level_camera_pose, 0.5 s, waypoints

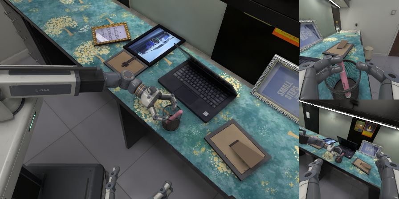R -23 565 155, 46 21 86, 87 -31 -39, 126, tips 0 -75 146, 12 74 147, -12 74 147. L 97 795 486, 80 22 -56, -59 9 -80, 27, tips 0 23 129, 12 -21 131, -12 -21 131. Camera 908, 0 82 57, 100 0 0
R494641289546521586587469461126t500500500i500500500m500500500 L524699371580522444441509420027t500500500i500500500m500500500

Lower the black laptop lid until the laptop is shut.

L523694373580523444441509420042t500507502i500492500m500492500
